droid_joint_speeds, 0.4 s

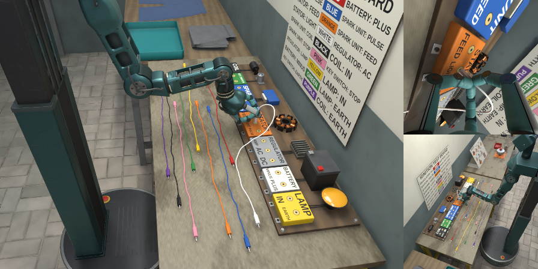R joints 2 10 94 1 -91 -3, 580 -13 69, 80 1 -60, 60 1 80, 0, tips 0 -5 133, 9 5 138, -9 5 138. Torso joints 746. Base. Camera 233 -894 755, 13 75 -65, 99 -14 3

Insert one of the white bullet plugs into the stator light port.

[0.00, -0.02, 0.02, 0.00, 0.04, 0.00, 1.00, 0.000, 0.000, 0.000, 0.000, 0.000, 0.000, 0.000, 0.000, 0.000, 0.000, 0.000, 0.000, 0.000]
